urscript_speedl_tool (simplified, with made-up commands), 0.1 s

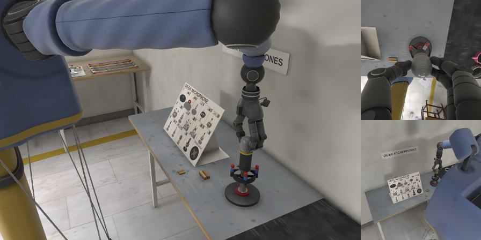R 230 548 891, 1 100 -2, 40 -2 -92, 39, tips 0 -31 176, 15 30 177, -15 30 178. Base. Camera 797, -1 45 89, 100 3 0

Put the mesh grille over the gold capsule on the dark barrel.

speedl(in_tool([0.004, -0.003, 0.000, 0.01, -0.04, 1.78]), a=5)
rq_move(215)
set_thumb([0.000, 0.000, 0.000])
set_index([0.000, 0.000, 0.000])
set_middle([0.000, 0.000, 0.000])
set_base([0.000, 0.000, 0.00])
